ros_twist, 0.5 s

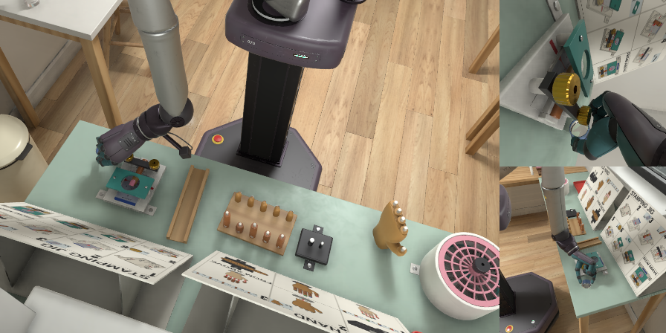R 412 -310 26, -22 -69 -69, 95 -30 0, 22, tips 15 21 124, 14 71 125, 6 45 63, -10 42 56, -22 42 51. Base. Camera 909 142 942, -53 -10 -84, -29 95 7

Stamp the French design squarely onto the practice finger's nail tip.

twist: {linear: {x: 0.011, y: 0.013, z: 0.092}, angular: {x: 0.08, y: -0.02, z: 0.05}}
gripper: {position: 0.006}
thumb: {thumb_x: -0.002, thumb_y: 0.001, thumb_z: -0.001}
index: {index_x: 0.000, index_y: 0.000, index_z: 0.000}
middle: {middle_x: 0.000, middle_y: 0.000, middle_z: 0.000}
ring: {ring_x: 0.000, ring_y: 0.000, ring_z: 0.000}
little: {little_x: 0.000, little_y: 0.000, little_z: 0.000}
cmd_vel: {linear: {x: 0.000, y: 0.000}, angular: {z: 0.000}}
